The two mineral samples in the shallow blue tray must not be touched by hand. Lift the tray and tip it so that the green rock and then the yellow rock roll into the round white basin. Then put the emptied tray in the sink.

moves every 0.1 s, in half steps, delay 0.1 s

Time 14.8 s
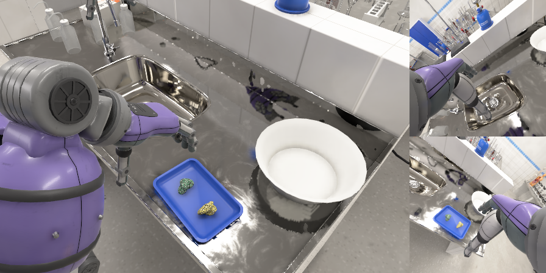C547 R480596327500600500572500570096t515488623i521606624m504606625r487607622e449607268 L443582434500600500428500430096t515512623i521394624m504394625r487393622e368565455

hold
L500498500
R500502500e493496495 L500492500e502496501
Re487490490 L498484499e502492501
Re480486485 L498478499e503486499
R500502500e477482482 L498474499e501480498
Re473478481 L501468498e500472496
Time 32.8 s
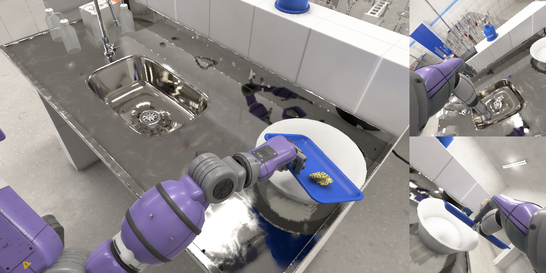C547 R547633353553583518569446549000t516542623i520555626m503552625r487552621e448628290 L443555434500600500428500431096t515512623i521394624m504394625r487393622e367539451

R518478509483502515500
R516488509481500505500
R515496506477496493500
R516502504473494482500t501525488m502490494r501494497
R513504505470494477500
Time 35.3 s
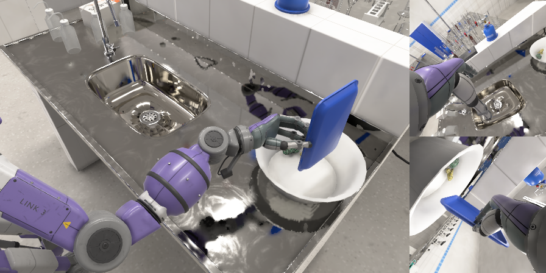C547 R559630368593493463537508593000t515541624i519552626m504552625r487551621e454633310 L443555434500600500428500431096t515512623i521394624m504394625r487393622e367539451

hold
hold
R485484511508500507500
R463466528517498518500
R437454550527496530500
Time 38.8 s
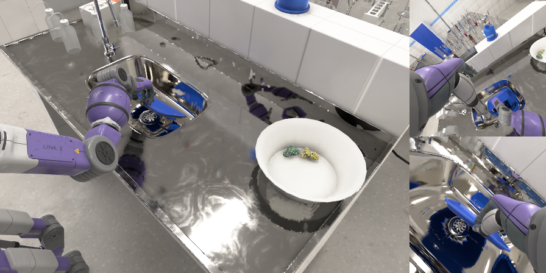C547 R445685462503600506550493586000t516541623i519554626m504552625r488550620e433641362 L443555434500600500428500431096t515512623i521394624m504394625r487393622e367539451

R496558494495500502500
R495552491497500501500t502527487m501493497r501498499
R495548491497502501500
R495546491
R496540494497502501500
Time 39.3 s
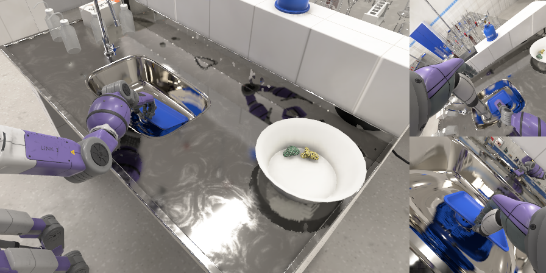C547 R443698460502600503551496586000t515541624i519553626m504552625r488550620e430643362 L443555433500600500428500431096t515512623i521394624m504394625r487393622e367539451

R498534495t502529485r500499500
R500530496497500501500e498498504
R499524497e500498504
R500518500e498498506
R500510500t502530485i500481491m500494496r500499499
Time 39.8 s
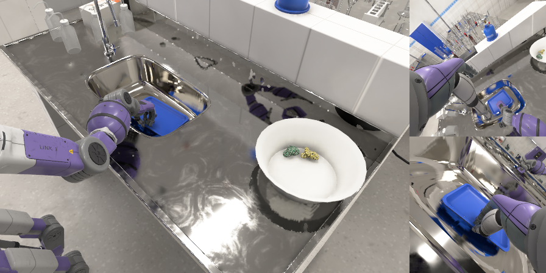C547 R443707459501600502551498586000t515539624i519552625m504551625r488549620e428643363 L443555434500600500428500431096t515512623i521394624m504394625r487393622e367539451

hold
hold
Ri498482492m500495498
Rt500524490i499487495m500497499
Rt500508497i499495498m500499499
R498500499t499500500i499500500m500501500r500501500
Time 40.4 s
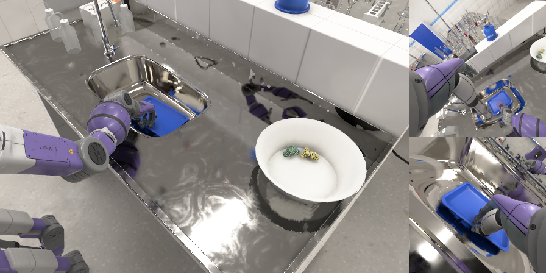C547 R443707459501600502552498586000t517538625i523552626m504551624r488548619e428643363 L443555434500600500428500431096t515512623i521394624m504394625r487393622e367539451

Rt499499500i499501500m500502500r500502500
Rt499499499i500502499m500503500r500503500
Rt499499499i500503499m500503500r500503500
Rt499496499i500508499m500506500r500508501
Rt499489500i499513500m500512501r500512501
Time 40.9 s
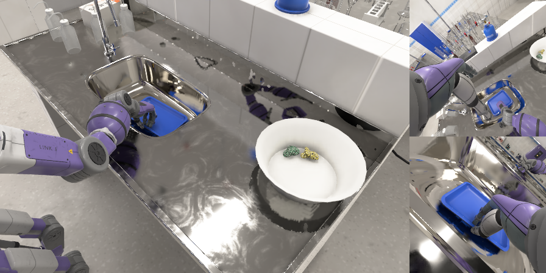C547 R443707459501600501551498586005t516535624i522555625m504554624r488551619e428643363 L443555434500600500428500431096t515512623i521394624m504394625r487393622e367539451

Rt499491500r499513502
Rt499495500i499506501r499510501
hold
Rt500501500m500501500
hold
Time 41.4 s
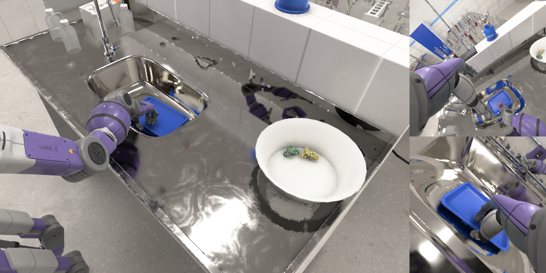C547 R443707459501600501551498586025t515526624i521567626m504565625r487566621e428643363 L443555434500600500428500431096t515512623i521394624m504394625r487393622e367539451

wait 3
R498500499
R498494499
R499486497
R501470498
R500454500
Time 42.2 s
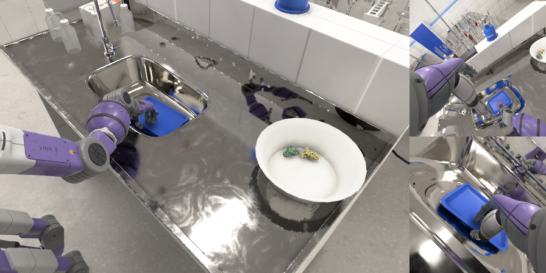C547 R442704459501600502551498586024t515527624i521566626m504566625r487567621e428643362 L443555434500600500428500431096t515512623i521394624m504394625r487393622e367539451

R500430500
R498408499
R497388497e530484499
R497380497e532478506
R495384496e526474515
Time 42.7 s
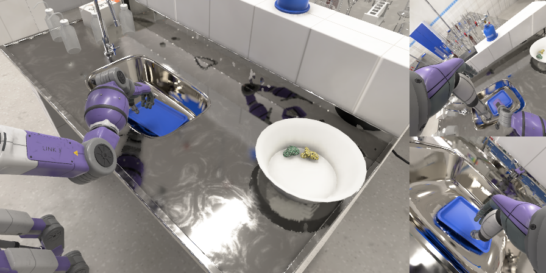C547 R442678458501600502551497586024t515527624i521566626m504566625r487567621e435640361 L443555434500600500428500431096t515512623i521394624m504394625r487393622e367539451

R495394496
R496414498
R496432498
R498466499
R500486500
